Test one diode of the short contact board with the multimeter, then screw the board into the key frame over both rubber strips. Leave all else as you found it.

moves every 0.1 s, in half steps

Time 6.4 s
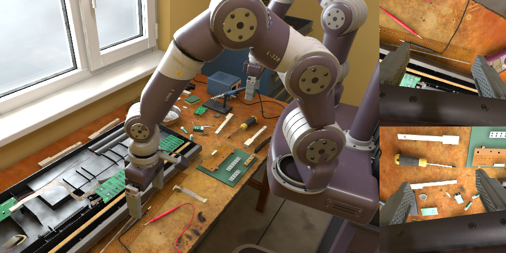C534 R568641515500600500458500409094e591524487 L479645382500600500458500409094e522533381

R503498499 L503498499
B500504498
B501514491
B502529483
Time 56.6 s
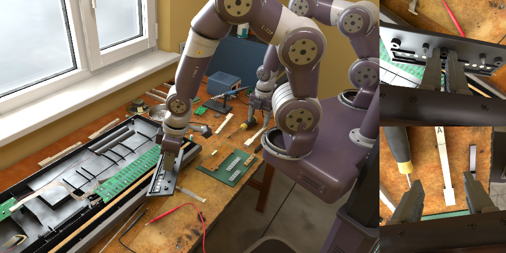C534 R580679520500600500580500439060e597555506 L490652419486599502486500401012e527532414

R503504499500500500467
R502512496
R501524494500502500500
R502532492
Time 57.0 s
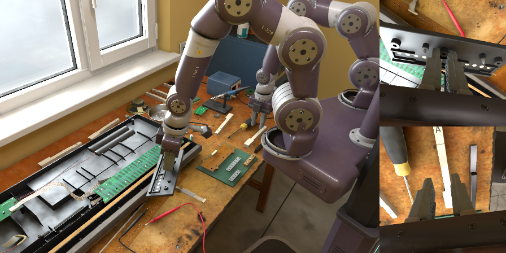C534 R580683520500600500579500439027e596558506 L490652419486599502486500401012e527532414

R501540489502502501500
R500540491502502501500
R502536492500502500500
R503530495
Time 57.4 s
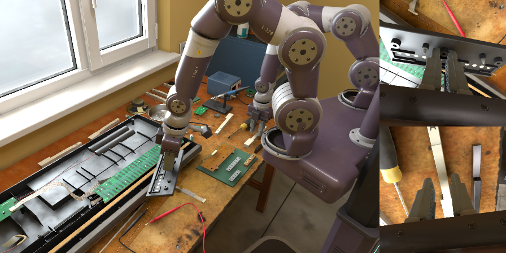C534 R580691518501600500578499438027e592565507 L490652419486599502486500401012e527532414

R501524498
R502518501
R502512501
R503508499
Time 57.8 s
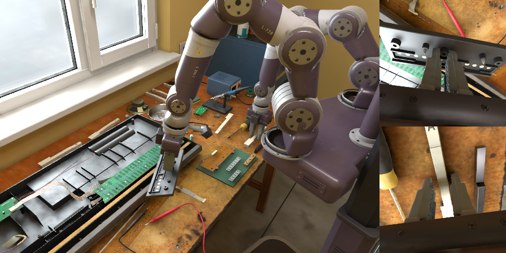C534 R580695518501600500578500438027e591569508 L490652420486599502486500401012e527532414

hold
hold
hold
R502500501499500502473
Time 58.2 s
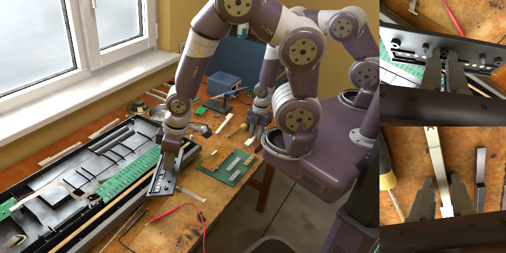C534 R580695518500600500578500438027e591570508 L490652419486599502486500401012e527532414

hold
hold
hold
R503494499
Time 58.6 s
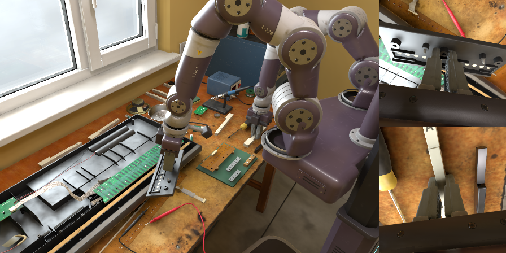C534 R580695518500600500578500438012e591570508 L490652419486599502486500401012e527532414

R503490499
R503486499
R503480499
R503478499
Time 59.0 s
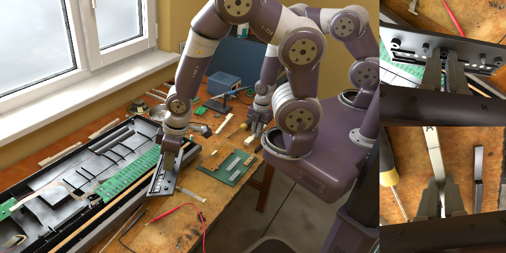C534 R580692518500600500578500438012e592567508 L490652419486599502486500401012e527532414

R500482500
R500488500
hold
hold
hold
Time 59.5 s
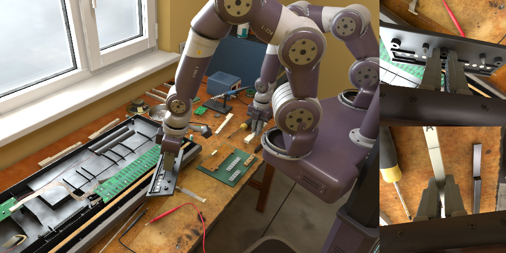C534 R580690518500600500578500438012e592565507 L490652419486599502486500401012e527532414

R503486499
R498472499
R483462499
R462462496
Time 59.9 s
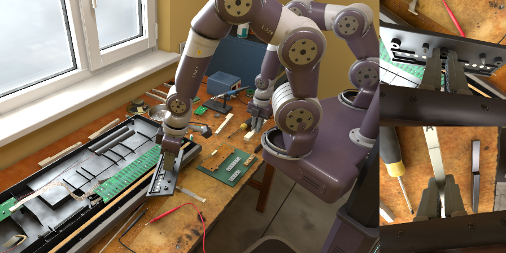C534 R578686518500600500578500438012e593561505 L490652419486599502486500401012e527532414

R436472495
R418486491
R408496484500498500500
R406498479
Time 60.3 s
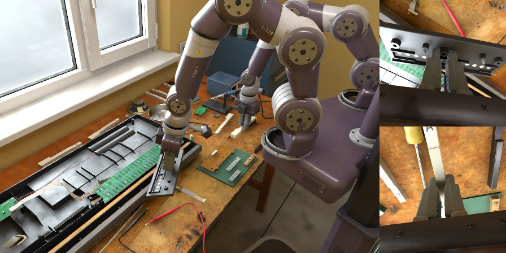C534 R562682516501600500578499438012e587561500 L490652420486599502486500401012e527532414

R402498473
R400500468
R414508467
R432518471
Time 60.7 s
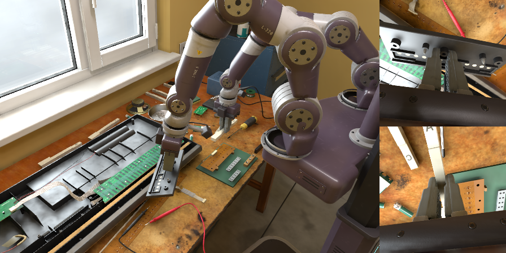C534 R542683510501600500579499438012e578568494 L490652419486599502486500401012e527532414

R460534482
R482544492
R496542498
R501532498
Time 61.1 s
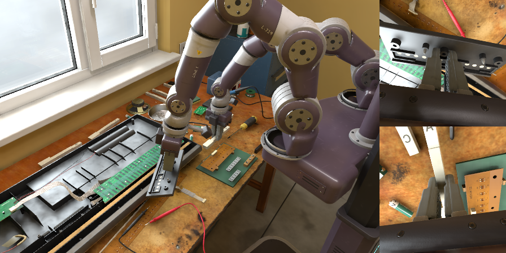C534 R536691507501600500579499438012e574577492 L490652420486599502486500401012e527532414

R503524499
R503516499
R502510501
R502506501500498500514
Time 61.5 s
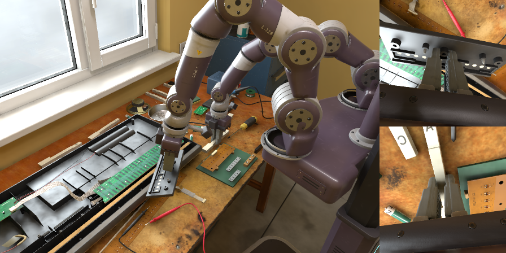C534 R536695507500600500579500438012e573580492 L490652419486599502486500401012e527532414

R504502500
hold
hold
R502496501 L504498502
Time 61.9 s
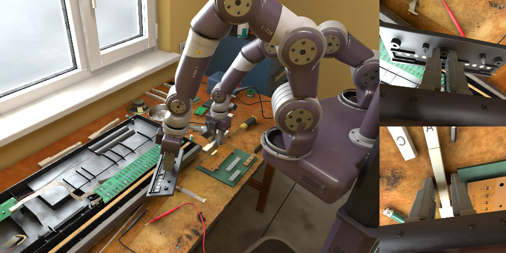C534 R536695507500600500579500439026e573581492 L490652419486599502486500401012e527532414

R502488501 L504498515499502502500
R503476499 L506500534499504502500
R503456499 L511504562498508504500
R504436502 L513506583498510504500
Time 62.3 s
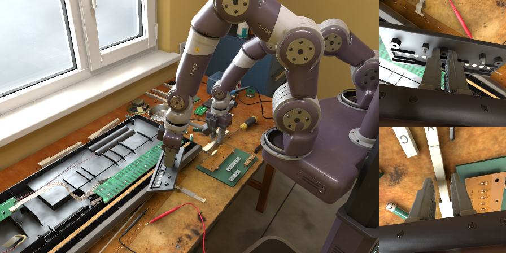C534 R536690507500600500579500439026e574577492 L491653426485599502483499401012e528533418

R511422505500502500500 L516508600497512505500
R524418511 L519508608497514505500
R551432523500504500500 L525510608497514505500
R576452537500506500500 L533510605499514506500
